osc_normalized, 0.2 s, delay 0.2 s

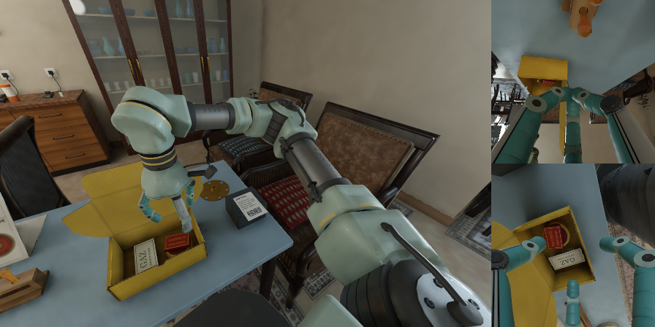R 419 -96 221, 0 0 -100, -54 84 0, 75, tips 0 -46 147, 39 23 147, -39 23 147. L 599 264 189, 4 -64 -77, 84 43 -32, 0, tips 0 6 147, 6 -4 148, -7 -4 147. Base. Head -37 34. Camera 96 -51 563, 66 -50 -57, -60 -80 0

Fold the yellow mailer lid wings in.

[0.002, 0.000, -0.001, 0.000, 0.000, 0.000, -0.06, 0.000, 0.000, 0.000, 0.000, 0.000, 0.000, 0.000, 0.000, 0.000, 0.002, 0.001, -0.001, 0.000, 0.000, 0.000, 1.00, 0.000, 0.000, 0.000, 0.000, 0.000, 0.000, 0.000, 0.000, 0.000, 0.007, 0.070, -0.074, 0.000, 0.000]
